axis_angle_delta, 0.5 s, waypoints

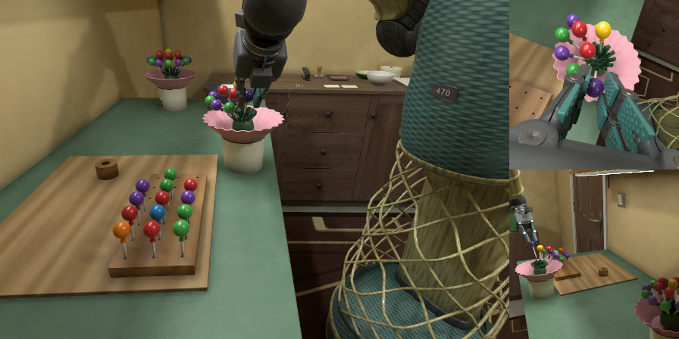R 598 -166 217, -22 -67 -71, -94 35 -3, 19. Camera 917 392 380, -46 -76 -46, -86 51 2

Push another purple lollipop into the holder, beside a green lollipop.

position: -0.2 -0.2 -0.3; rotation: 0.59 -0.81 0.02 0.1; gripper: 1.2
